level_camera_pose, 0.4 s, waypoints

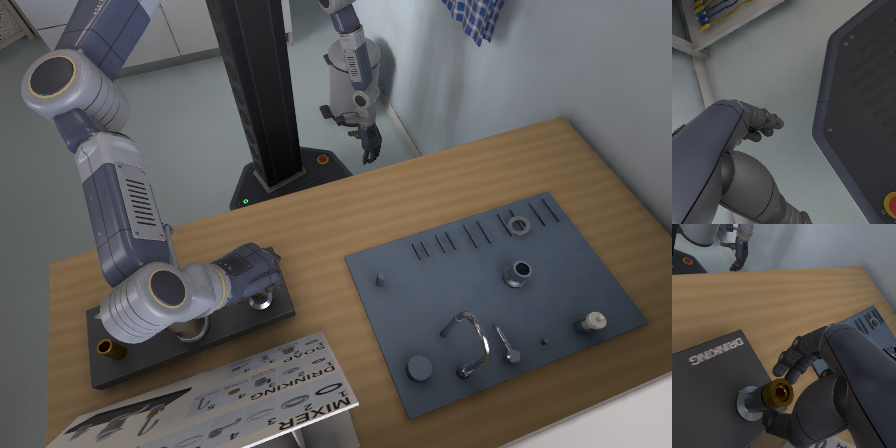R -139 594 230, 1 100 0, 62 -1 79, 32, tips 15 23 124, 24 70 125, 6 70 125, -10 40 66, -22 39 60. L 76 1070 942, -28 87 40, -50 -49 72, 96, tips 15 12 123, 21 -106 124, 4 -106 125, -13 -107 122, -28 -104 102. Base. Camera 1505, 0 86 50, 100 0 0
R465649307501600500562499579032t500500500i500500500m500500500r500500500l500500500 L519767486472587540450451572096t500500500i500500500m500500500r500500500l500500500 B500500500

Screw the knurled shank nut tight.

R465648307500600500549500587032m500501500
